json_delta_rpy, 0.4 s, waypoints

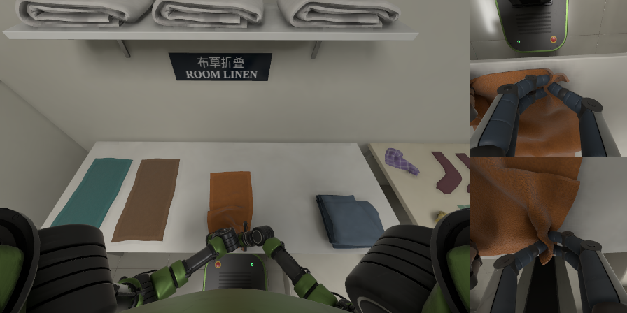R 228 -45 823, 0 0 -100, 2 -100 0, 0, tips 0 -8 142, 12 8 144, -12 7 143. L 225 94 823, 0 0 -100, 15 99 0, 0, tips 0 7 142, 12 -6 144, -12 -7 144. Base. Head 0 55. Camera 103 0 1802, 57 0 -82, 0 -100 0

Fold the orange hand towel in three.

{"right": {"position": {"x": -0.4, "y": -1.7, "z": -3.4}, "thumb": {"thumb_x": 0.0, "thumb_y": 20.4, "thumb_z": -11.5}, "index": {"index_x": 0.0, "index_y": -15.9, "index_z": -7.0}, "middle": {"middle_x": 0.0, "middle_y": -14.8, "middle_z": -7.1}}, "left": {"position": {"x": 0.6, "y": 2.3, "z": -2.0}, "thumb": {"thumb_x": 0.0, "thumb_y": -17.5, "thumb_z": -9.5}, "index": {"index_x": 0.0, "index_y": 12.5, "index_z": -6.5}, "middle": {"middle_x": 0.0, "middle_y": 14.5, "middle_z": -6.5}}, "head": {"pan": -0.2, "tilt": 0.0}}
